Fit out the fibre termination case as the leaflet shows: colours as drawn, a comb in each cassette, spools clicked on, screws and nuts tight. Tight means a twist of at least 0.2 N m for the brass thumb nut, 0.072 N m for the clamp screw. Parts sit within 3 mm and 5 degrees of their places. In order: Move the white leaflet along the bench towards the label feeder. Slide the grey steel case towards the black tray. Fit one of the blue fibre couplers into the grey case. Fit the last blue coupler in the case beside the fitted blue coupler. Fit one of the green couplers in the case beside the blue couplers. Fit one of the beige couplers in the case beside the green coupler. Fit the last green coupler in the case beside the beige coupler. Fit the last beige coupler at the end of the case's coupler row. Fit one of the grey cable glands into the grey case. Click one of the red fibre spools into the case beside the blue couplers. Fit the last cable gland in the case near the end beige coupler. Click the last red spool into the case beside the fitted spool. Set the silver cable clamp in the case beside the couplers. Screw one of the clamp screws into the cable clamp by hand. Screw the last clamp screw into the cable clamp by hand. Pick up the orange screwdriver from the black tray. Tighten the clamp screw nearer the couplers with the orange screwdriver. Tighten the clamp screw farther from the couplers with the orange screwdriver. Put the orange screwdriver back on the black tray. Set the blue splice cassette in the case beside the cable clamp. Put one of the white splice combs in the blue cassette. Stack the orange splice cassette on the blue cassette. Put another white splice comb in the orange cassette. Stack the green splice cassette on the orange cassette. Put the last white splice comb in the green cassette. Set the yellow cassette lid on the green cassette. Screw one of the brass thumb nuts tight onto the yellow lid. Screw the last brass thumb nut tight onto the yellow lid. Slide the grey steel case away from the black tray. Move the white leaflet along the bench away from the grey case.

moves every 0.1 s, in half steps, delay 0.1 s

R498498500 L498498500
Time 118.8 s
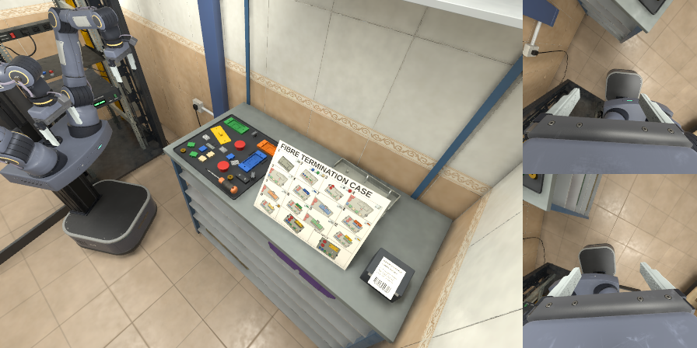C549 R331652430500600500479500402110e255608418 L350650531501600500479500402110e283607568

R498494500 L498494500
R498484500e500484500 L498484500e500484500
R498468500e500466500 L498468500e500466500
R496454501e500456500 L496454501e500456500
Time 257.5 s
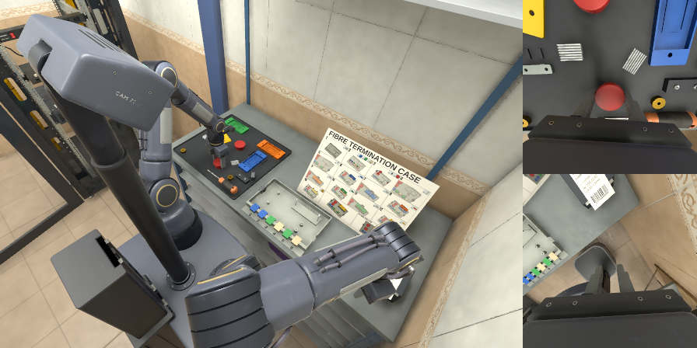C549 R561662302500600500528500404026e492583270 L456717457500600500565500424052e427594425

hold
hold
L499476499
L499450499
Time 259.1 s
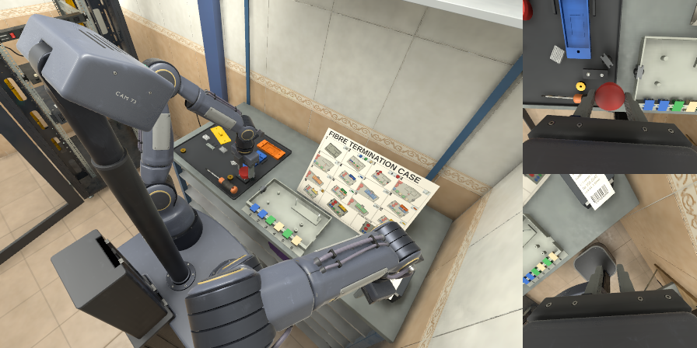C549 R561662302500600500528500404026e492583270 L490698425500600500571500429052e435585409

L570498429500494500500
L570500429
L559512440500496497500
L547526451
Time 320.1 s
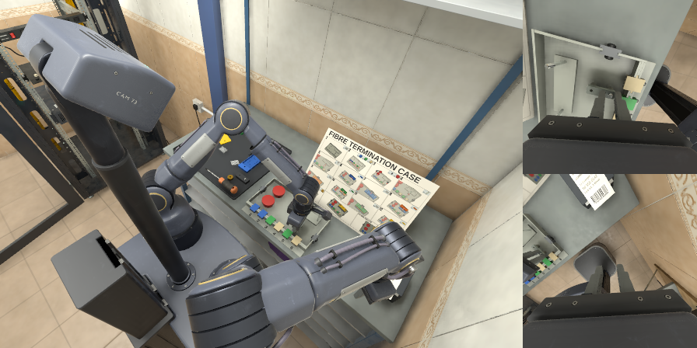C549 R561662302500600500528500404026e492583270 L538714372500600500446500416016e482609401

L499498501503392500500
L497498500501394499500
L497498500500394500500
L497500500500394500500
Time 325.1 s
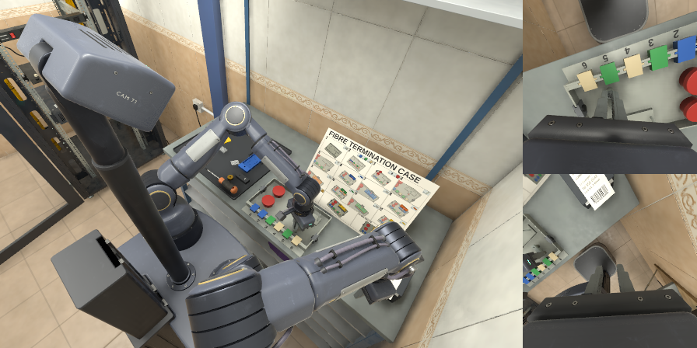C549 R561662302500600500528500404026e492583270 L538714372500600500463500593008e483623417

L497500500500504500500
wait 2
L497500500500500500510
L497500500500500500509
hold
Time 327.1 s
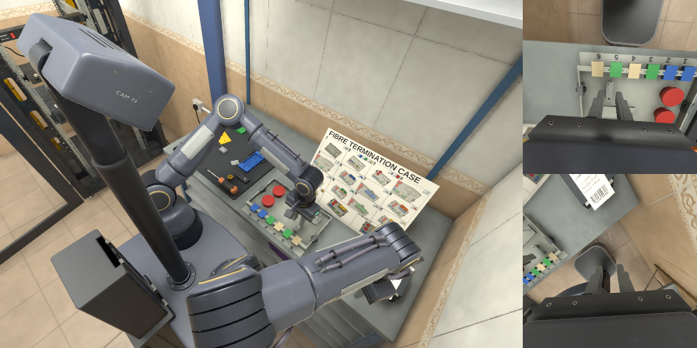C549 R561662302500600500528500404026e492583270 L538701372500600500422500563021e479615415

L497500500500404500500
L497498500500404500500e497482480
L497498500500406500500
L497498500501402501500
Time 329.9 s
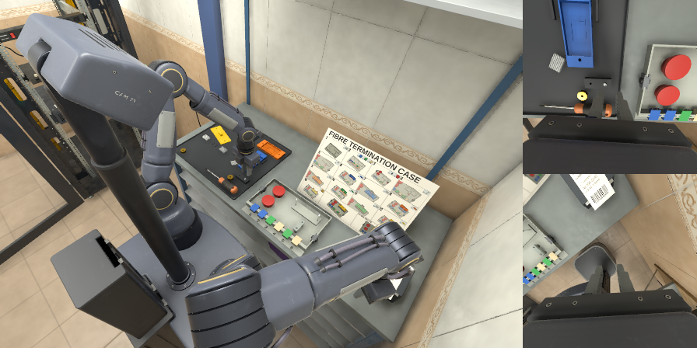C549 R561662302500600500528500404026e492583270 L488705432500600499572499430021e437589416

L494536506
L497522500
L499506499
hold
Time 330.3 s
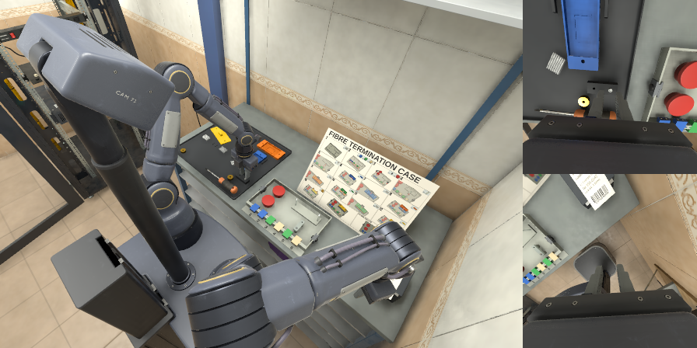C549 R561662302500600500528500404026e492583270 L487711434500600499573500432021e440592419

hold
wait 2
L500500497
hold
hold
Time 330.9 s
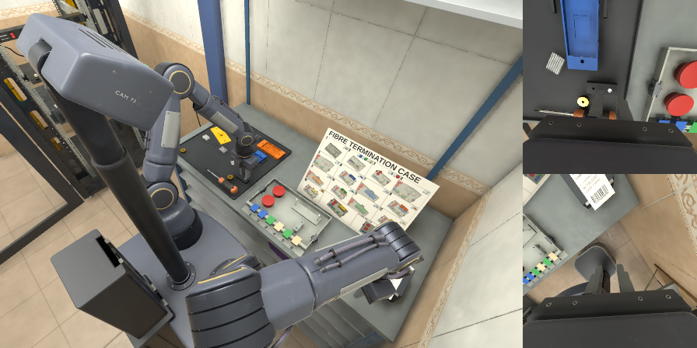C549 R561662302500600500528500404026e492583270 L487711434500600500573500432021e440592419

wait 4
L497512500501498499500
L497526500
L497528500500498500500
L497522500500498500479
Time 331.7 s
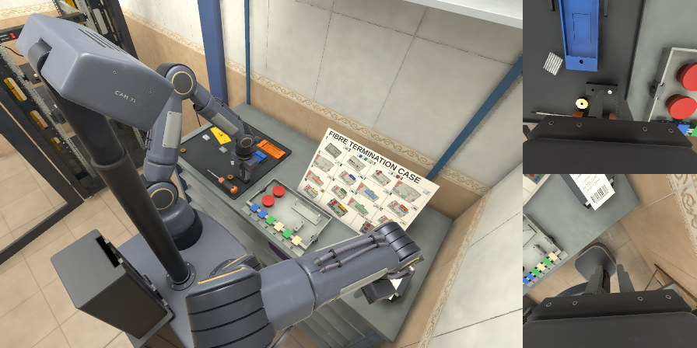C549 R561662302500600500528500404026e492583270 L487714434500600500574500432021e442593420

L499512499
L499504499
L499500499500502500500
hold
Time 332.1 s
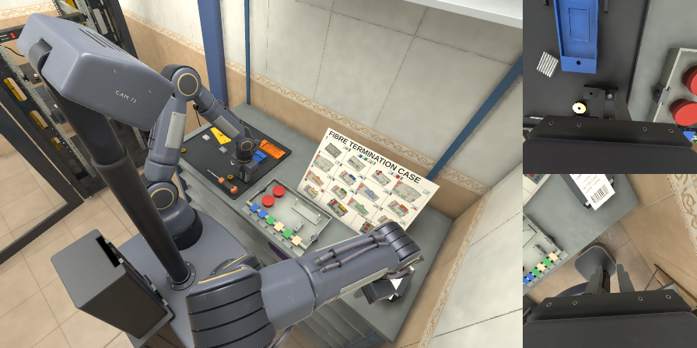C549 R561662302500600500528500404026e492583270 L487717434500600500574500433009e444594421

hold
hold
hold
L497474500
L499446499
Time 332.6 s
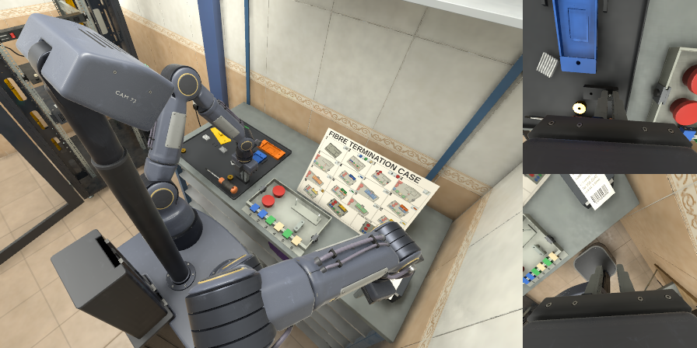C549 R561662302500600500528500404026e492583270 L487716434500600500574500432008e444594421

L504420493500494500500
L513414485500488500500
L526438472500478500500
L539470462500468500500
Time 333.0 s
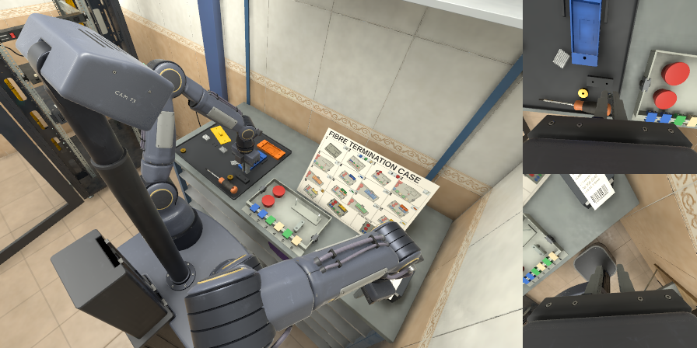C549 R561662302500600500528500404026e492583270 L490700432501600500578500437008e436588415

L543492458500462500500
L544498457500462500500
L543500455500462500500
L543500455500462500500
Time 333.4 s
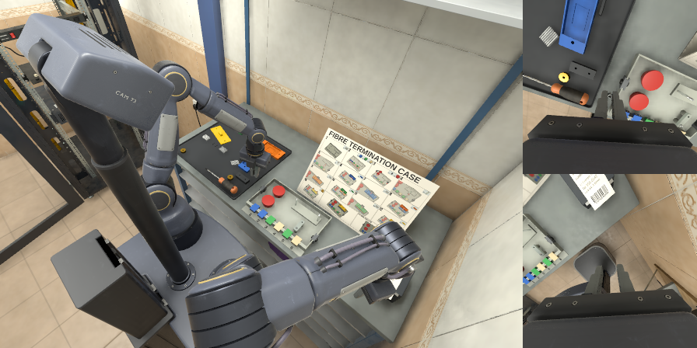C549 R561662302500600500528500404026e492583270 L499698422500600500592500461008e442587410

L543500455501464499500
L542500457501464499500e534504481
L543498455499462499500
L542498457499462499500
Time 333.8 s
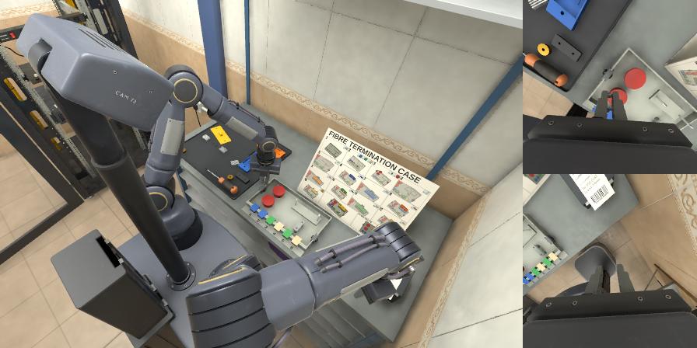C549 R561662302500600500528500404026e492583270 L508698414500600501599500484008e450588405

L542498457500462500500
L543500455500462500500
L543500455501462499500
L542498457501462499500
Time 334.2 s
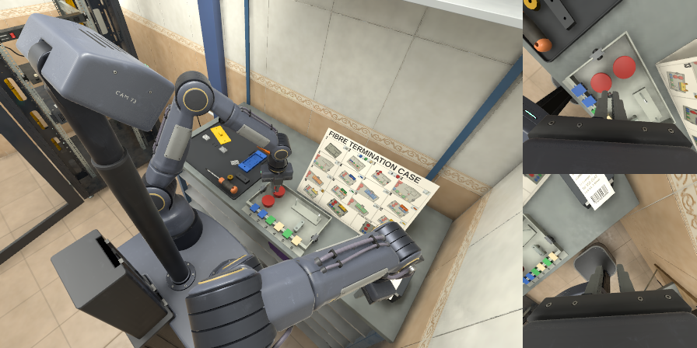C549 R561662302500600500528500404026e492583270 L519699403500600500599500517008e459589399

L542498457499464499500
L543500455499462499500
L543500458501462499500
L542498457501462499500
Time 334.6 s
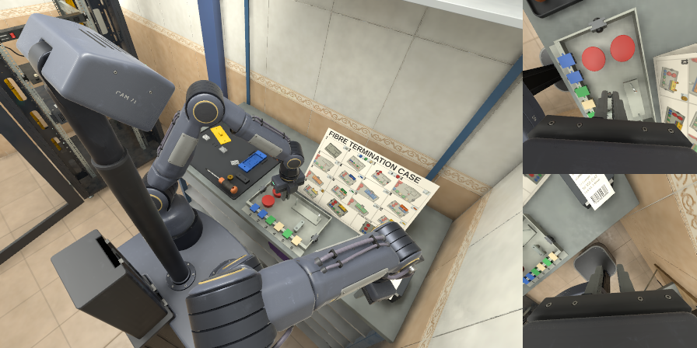C549 R561662302500600500528500404026e492583270 L529699394500600500590500544008e466591391

L540498458500464500500
L542498457500464500500
L543502458500464500500
L539508459500466497500
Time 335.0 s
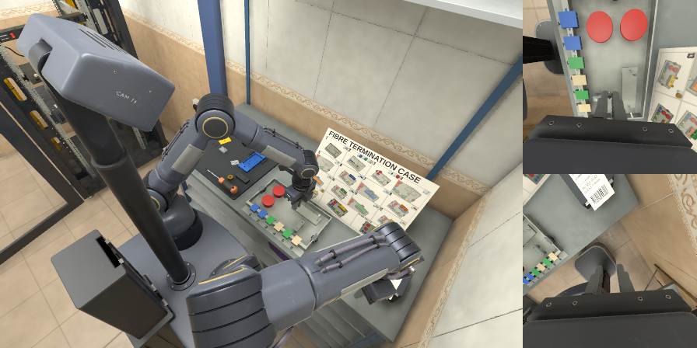C549 R561662302500600500528500404026e492583270 L538698385500600500574500567008e473595382

L529522469500474497500
L517536480499482499500
L507542490500490500500
L500538497
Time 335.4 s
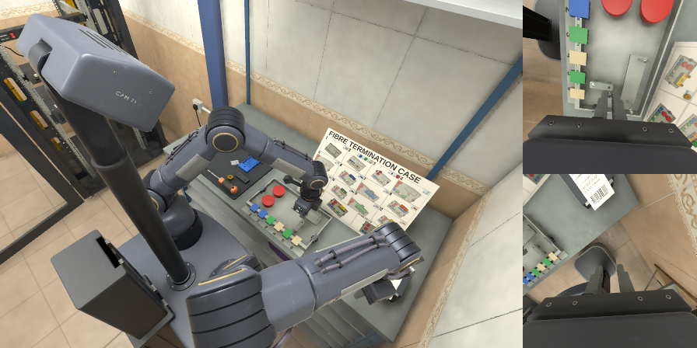C549 R561662302500600500528500404026e492583270 L544705379500600500561500579008e480600376

L499522499
hold
L497500500
hold
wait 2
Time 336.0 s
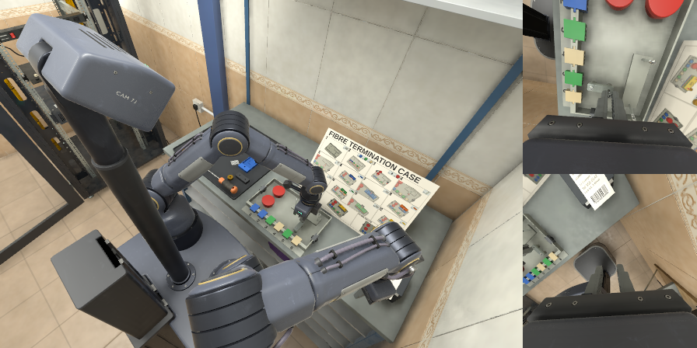C549 R561662302500600500528500404026e492583270 L545709379500600500561499579008e483603376

hold
L496498501
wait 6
L497500500
L496504499
L496506499499500501500
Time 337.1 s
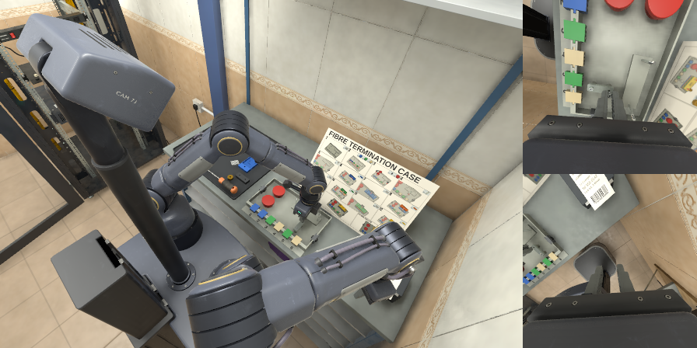C549 R561662302500600500528500404026e492583270 L545709379500600500561499579008e482603376

L496506499
L496508499
L496508499
L497508500
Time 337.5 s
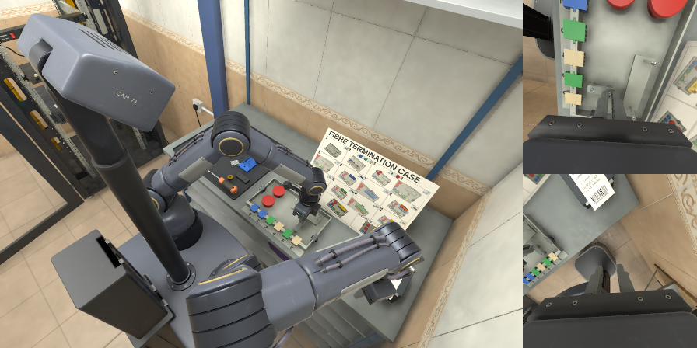C549 R561662302500600500528500404026e492583270 L544711379500600500561500579008e483603376

L499506501
L499506501
L497506500
L496506501
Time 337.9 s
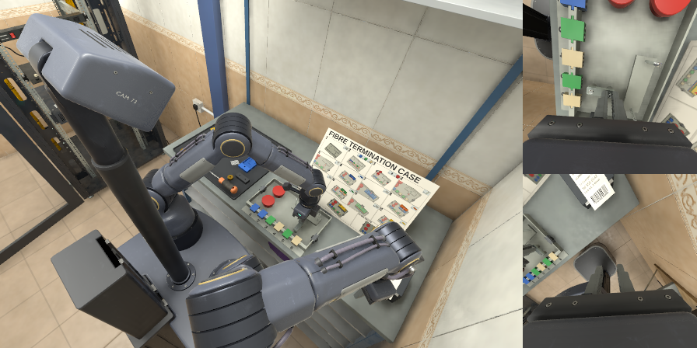C549 R561662302500600500528500404026e492583270 L544713379500600500561500579008e484604376

L497498500
hold
hold
hold
hold
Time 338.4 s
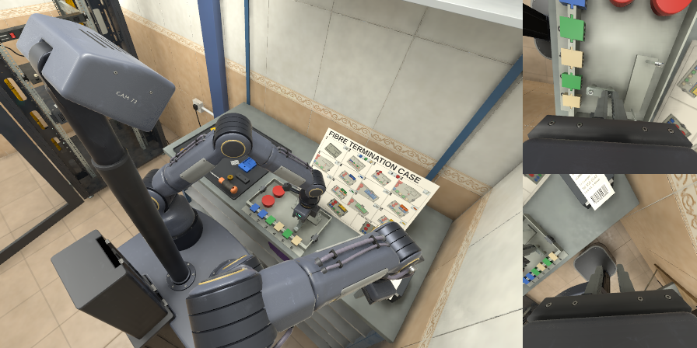C549 R561662302500600500528500404026e492583270 L544713379500600500561500579008e484604376

hold
L496498501500546500500
L496498501500590500500
L497498503499606499500
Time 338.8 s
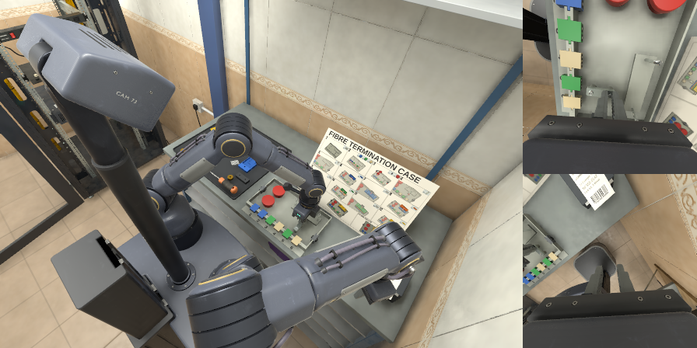C549 R561662302500600500528500404026e492583270 L544713379500600500570500571008e484604377

L497498503499606499500
L499498501500608500500
L499500501500606500500
L499500501500608500500
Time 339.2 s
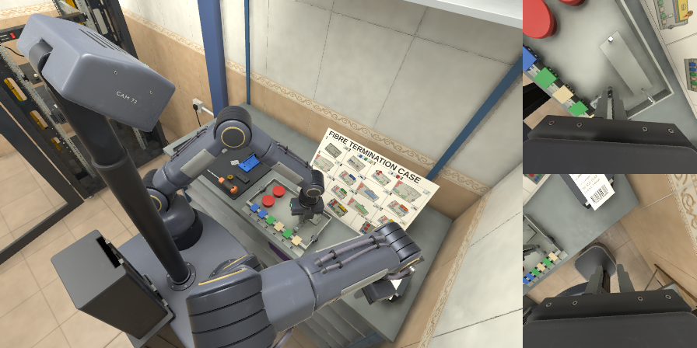C549 R561662302500600500528500404026e492583270 L544713379500600500600500499008e484605385

L499500501500608500500
L499500501499604501500e501516544
L499500501499606501500
L499500501499610499500
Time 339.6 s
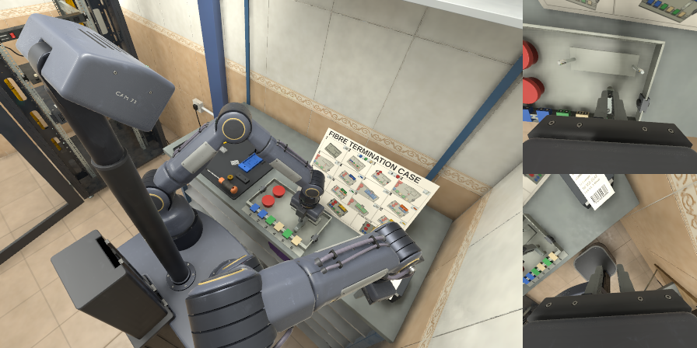C549 R561662302500600500528500404026e492583270 L544713379500600500569500428008e484608394

L499500501499608499500
L499500499500606500500
L499500499500604500500
L499500499499608499500
